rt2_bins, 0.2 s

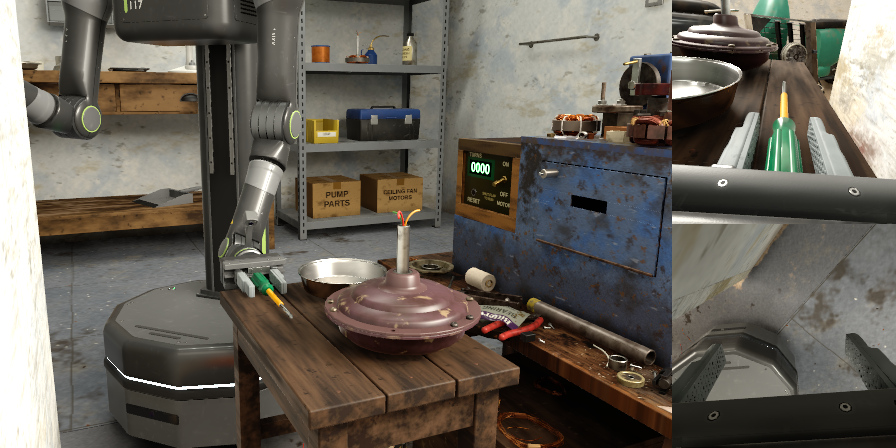R 425 -234 624, 0 0 -100, 0 -100 0, 110. L 360 345 462, 73 68 -4, 68 -73 0, 44. Camera 1217 816 778, -91 -36 -21, -37 93 0

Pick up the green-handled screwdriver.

0 128 128 128 128 128 128 0 131 130 127 133 124 127 153
